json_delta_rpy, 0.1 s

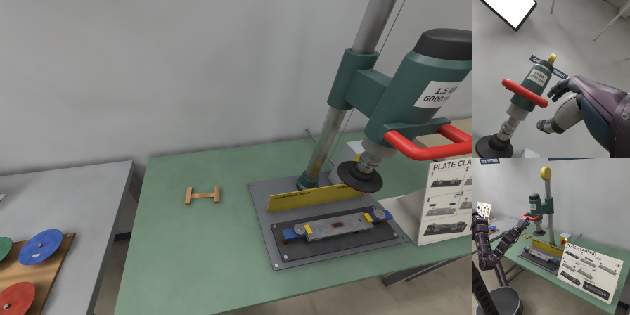R 280 -456 449, 81 33 -49, 51 1 86, 46, tips 12 11 105, 20 69 105, 5 69 105, -8 34 55, -18 33 50. Base. Camera 131 -10 669, 72 -5 -69, -8 -100 0

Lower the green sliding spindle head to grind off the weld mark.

{"arm": {"position": {"x": 6.9, "y": 13.0, "z": 4.9}, "rotation": {"roll": -0.4, "pitch": -0.5, "yaw": -0.2}}}
